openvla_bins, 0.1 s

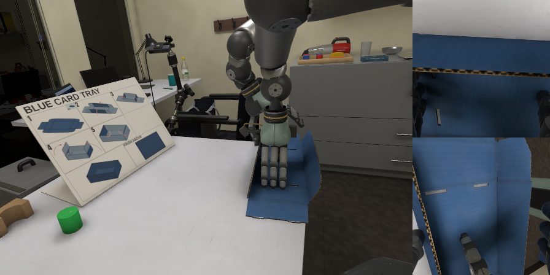R 227 -17 808, 56 81 20, 79 -44 -43, 126, tips 0 -76 141, 23 75 144, 0 75 144, -23 76 144. L 197 89 721, 10 93 37, 31 -38 87, 126, tips 0 75 145, 23 -74 147, 0 -74 147, -23 -74 147. Base. Camera 1127, -9 -92 -37

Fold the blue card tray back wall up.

128 128 128 128 128 128 255 128 128 128 128 128 127 128 128 127 128 128 127 128 128 128 128 128 128 237 128 128 128 128 128 128 128 128 128 128 128 128 128 128 128
